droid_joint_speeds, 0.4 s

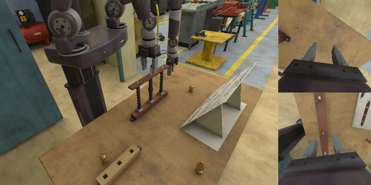R joints -32 16 38 104 0 21 136, 342 -10 261, 2 1 -100, 97 -23 1, 51. L joints 22 61 20 97 -12 2 -11, 379 318 76, -1 0 -100, 2 100 0, 51. Torso joints 879. Base. Camera 588 -657 629, -35 72 -60, 92 40 -5

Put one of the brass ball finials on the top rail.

[0.52, -0.30, 0.09, 0.35, 0.04, -0.14, -1.73, 0.45, -0.39, 0.25, -0.41, -0.35, 0.49, 0.51, 1.14, 0.42, 0.000, 0.000, 0.000, 0.000]
